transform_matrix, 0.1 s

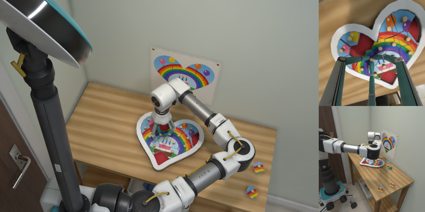R 519 -177 34, 0 0 -100, -85 -53 0, 14, tips 0 -15 198, 11 6 198, -10 6 198. Base. Camera -310 -299 1472, 56 9 -82, 19 -98 2
matrix: 0.529 -0.849 0.001 0.519 -0.849 -0.529 0.004 -0.177 -0.003 -0.003 -1.000 0.034; gripper: 0.014; thumb: 0.000 -0.015 0.198; index: 0.011 0.006 0.198; middle: -0.010 0.006 0.198
base: 0.000 0.000 0.000

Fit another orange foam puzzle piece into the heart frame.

matrix: 0.529 -0.849 0.001 0.519 -0.849 -0.529 0.005 -0.177 -0.003 -0.003 -1.000 0.035; gripper: 0.019; thumb: 0.000 -0.017 0.199; index: 0.014 0.008 0.199; middle: -0.015 0.009 0.199
